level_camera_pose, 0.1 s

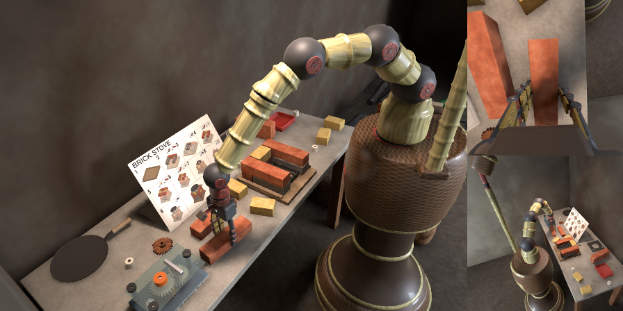R -104 909 764, 0 100 0, 71 0 -71, 54. Base. Camera 949, -5 59 80, 100 9 0
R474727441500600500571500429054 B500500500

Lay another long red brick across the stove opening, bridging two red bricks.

R474726441501600500571500429040
